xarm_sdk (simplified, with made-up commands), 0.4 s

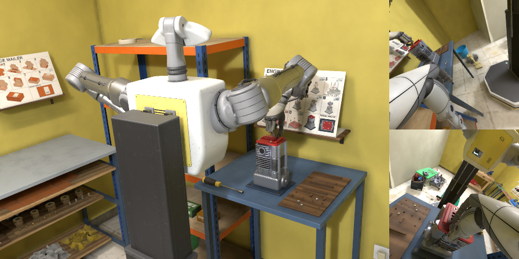R 617 -67 241, -4 -11 -99, -99 14 3, 0, tips 18 43 123, 19 63 124, 7 47 80, -11 43 72. L 311 359 117, 0 0 -100, -30 95 0, 74, tips 9 10 133, 16 -112 134, 6 -47 81, -11 -43 72. Base. Camera -827 -788 817, 73 61 -31, 62 -78 -8
right.set_servo_cartesian([616.9, -67.0, 240.5, 178.3, -6.3, -97.7])
right.set_gripper_position(0)
right.move_thumb(18.3, 42.8, 123.2)
right.move_index(18.7, 63.3, 123.8)
right.move_middle(7.1, 47.2, 79.8)
right.move_ring(-11.1, 43.1, 71.6)
left.set_servo_cartesian([311.2, 359.5, 116.7, 179.8, 0.1, -162.5])
left.set_gripper_position(604)
left.move_thumb(8.7, 10.2, 133.0)
left.move_index(16.4, -112.5, 134.2)
left.move_middle(6.2, -46.8, 80.7)
left.move_ring(-10.7, -43.4, 71.9)
base.move(0.0, 0.0, 0.0)

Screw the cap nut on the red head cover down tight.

right.set_servo_cartesian([616.9, -66.2, 240.2, 179.2, -6.7, -105.8])
right.move_thumb(18.3, 48.4, 119.9)
right.move_index(19.8, 55.1, 121.3)
right.move_middle(7.1, 47.2, 76.1)
right.move_ring(-11.1, 43.5, 66.8)
left.set_servo_cartesian([311.3, 359.6, 116.6, 179.8, 0.1, -162.5])
left.set_gripper_position(606)
left.move_thumb(8.8, 10.4, 133.3)
left.move_index(16.6, -112.6, 134.2)
left.move_ring(-10.7, -43.4, 71.8)
base.move(0.0, 0.1, 0.0)
